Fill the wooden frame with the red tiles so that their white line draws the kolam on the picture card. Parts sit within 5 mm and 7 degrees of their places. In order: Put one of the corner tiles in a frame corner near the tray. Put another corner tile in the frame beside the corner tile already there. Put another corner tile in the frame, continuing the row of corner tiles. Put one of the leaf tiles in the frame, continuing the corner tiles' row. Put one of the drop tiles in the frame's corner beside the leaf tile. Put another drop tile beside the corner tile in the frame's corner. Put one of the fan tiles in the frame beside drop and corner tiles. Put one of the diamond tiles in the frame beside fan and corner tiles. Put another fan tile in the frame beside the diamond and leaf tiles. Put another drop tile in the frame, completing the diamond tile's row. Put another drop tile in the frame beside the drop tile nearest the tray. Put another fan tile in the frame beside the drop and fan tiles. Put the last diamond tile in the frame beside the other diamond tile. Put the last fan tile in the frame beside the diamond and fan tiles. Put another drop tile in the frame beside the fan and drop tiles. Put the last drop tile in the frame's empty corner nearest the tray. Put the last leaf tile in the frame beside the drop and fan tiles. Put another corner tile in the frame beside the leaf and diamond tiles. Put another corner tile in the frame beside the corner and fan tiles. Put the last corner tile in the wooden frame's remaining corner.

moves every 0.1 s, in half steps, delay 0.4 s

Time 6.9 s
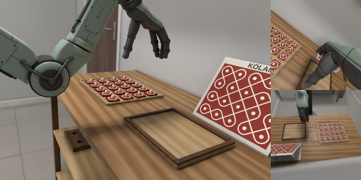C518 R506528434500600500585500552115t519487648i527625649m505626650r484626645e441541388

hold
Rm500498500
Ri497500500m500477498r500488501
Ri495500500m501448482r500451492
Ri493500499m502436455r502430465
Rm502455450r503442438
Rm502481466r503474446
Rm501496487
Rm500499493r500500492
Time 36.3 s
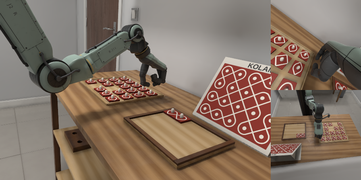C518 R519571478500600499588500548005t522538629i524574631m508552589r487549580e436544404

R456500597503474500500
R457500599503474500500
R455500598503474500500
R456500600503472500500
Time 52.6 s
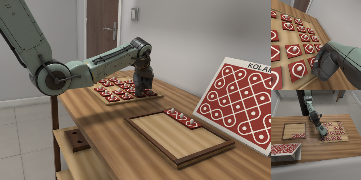C518 R508584482500600500530500595000t522542628i525568630m508553583r487549574e438545400

R505474493500504500500m500501497r500501497
R508466485500510500500
R514464474500518500500
R519464464500526500500t501505498r500501499
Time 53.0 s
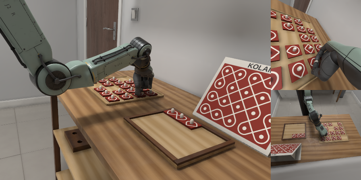C518 R508583482500600500530500595000t522542628i525568630m508553579r487550571e438545400

R525464456500532500500
R529466449500534500500
R531468445499534501500
R531470442499536501500
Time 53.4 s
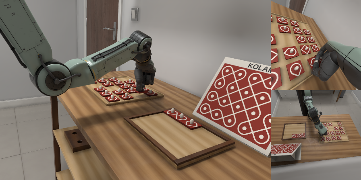C518 R510576479500600500537500593000t522542628i525568630m508554576r487551568e438545400

R532472441499536499500
R534476439499536499500
R534484436499536501500
R535492435499534501500
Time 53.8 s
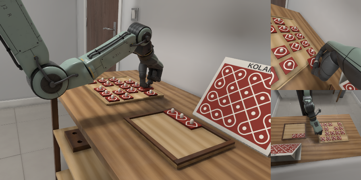C518 R516569468500600501559500580000t522542628i525568630m508554576r487551567e437546396

R537498434497534500500
R537502431499536499500
R537508431499536499500
R539510430499536501500
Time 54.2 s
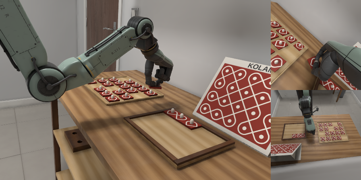C518 R524564454500600501579500561000t522542628i525568630m508554576r487551567e437547393

R540510428499534501500
R541510430499534499500
R541512430499536499500
R540512431499536499500
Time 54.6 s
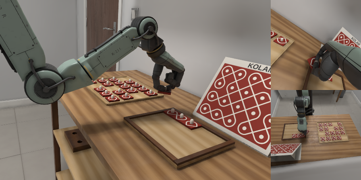C518 R532564439500600501593500537000t522542628i525568630m508554576r487551567e437547390

R538512432499536499500
R538514432499536499500
R538516435497534500500
R535518441497534500500
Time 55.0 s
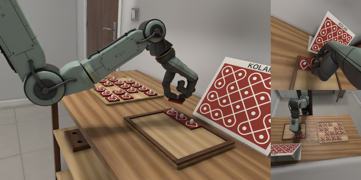C518 R541566423499600501599501511000t522542628i525568630m508554576r487551567e439547388

R529520449499530499500
R523520460499524499500
R517518471499518499500
R511516482499510499500
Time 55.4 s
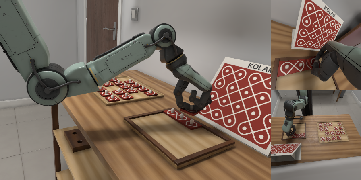C518 R549569408500600501599501484000t522542628i525568630m508554576r487551567e443545386

R505512493500504500500
R501506499500502500500
hold
R499502501
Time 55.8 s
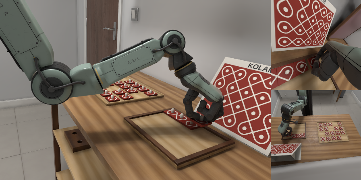C518 R555574399500600501594500465000t522542628i525568630m508554576r487551567e446544385

hold
hold
hold
R504510504496502498500
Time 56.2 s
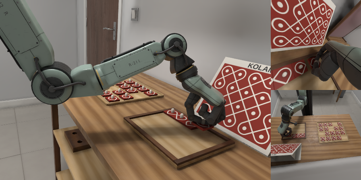C518 R556576398500600501593500463000t522542628i525568630m508554576r487551567e446544385

R508522506493506495500
R507524505494504497500
R501522501
R500516500
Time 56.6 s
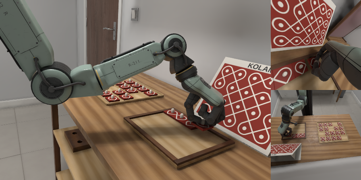C518 R556576398500600500593500463000t522542628i525568630m508554576r487551567e446544385

R500510500
R503504506
R504502510
R503502506
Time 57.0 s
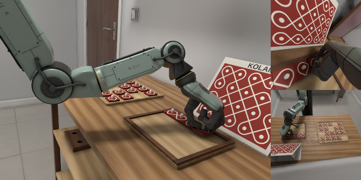C518 R557581398501600497592497461000t522542628i525568630m508554576r487551567e446544386

hold
hold
hold
Rt501502499i500497499
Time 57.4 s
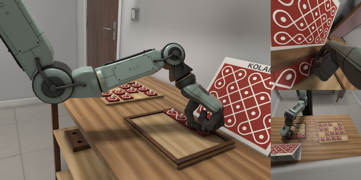C518 R557582400502600497592497461000t522542628i525569630m508554576r487551567e446544386

Rt501500500i500499500
Rt500499500i500501500
hold
Rt500499500i500501500
Rt500499500i500502500
Rt500497500i500503500
Rt500497500i500503500
Rt500497500
Ri500502500
R500496500
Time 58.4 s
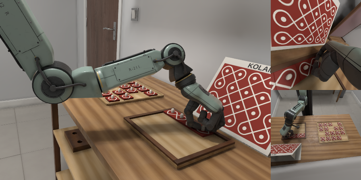C518 R557582400502600497592497461003t522540628i525571630m508554576r487551567e446544386

R500490500i499500500
R498478504t500501500i499500500m500499504r500499504
R497466508501498501500m500498508r500499506
R488462525501490501500m500498509r500499506
R477466548501480501500i500500501m500500508r500499507
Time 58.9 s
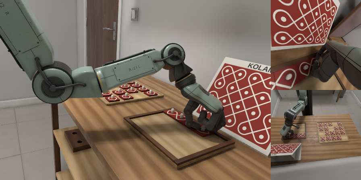C518 R557582400502600497592497461007t522537628i525574630m508554576r487551567e446544386

R466472569501472501500m500501506r500499506
R458480584501468501500m500500503r500499505
R455488593501466501500m500501502
R455492596503464503500
